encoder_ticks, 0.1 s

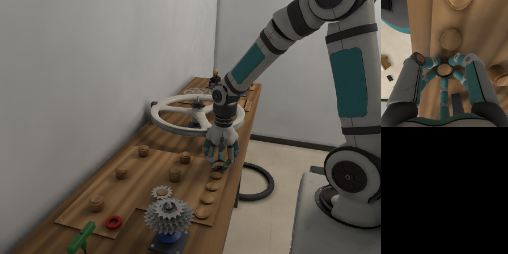R joints 28 15 126 1 39 9, 427 -193 18, 1 0 -100, 80 -61 0, 40, tips 0 -27 146, 27 -8 146, 17 23 146, -17 23 146, -26 -8 146. Torso joints 565. Camera 200 604 553, 35 -83 -44, -91 -40 2
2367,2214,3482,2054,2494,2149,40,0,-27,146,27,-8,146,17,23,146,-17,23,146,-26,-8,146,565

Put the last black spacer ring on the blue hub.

2360,2188,3481,2053,2519,2156,26,0,-25,146,24,-8,145,16,20,145,-16,21,145,-23,-8,144,565
